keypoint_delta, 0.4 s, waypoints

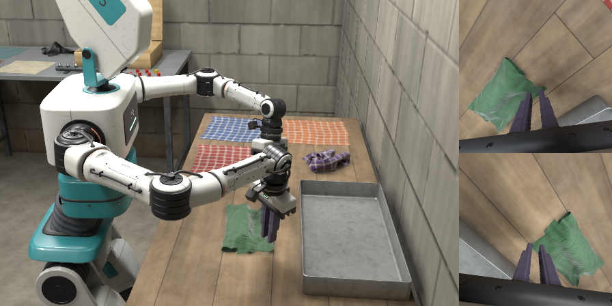R 106 809 1263, -3 97 22, -61 -19 77, 16. L 114 809 1515, -7 97 -21, 65 21 73, 16. Base. Camera 876, 0 41 91, 100 0 0

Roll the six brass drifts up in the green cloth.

R468495480493499516523491528 L478496524490498484517490472 B500500500
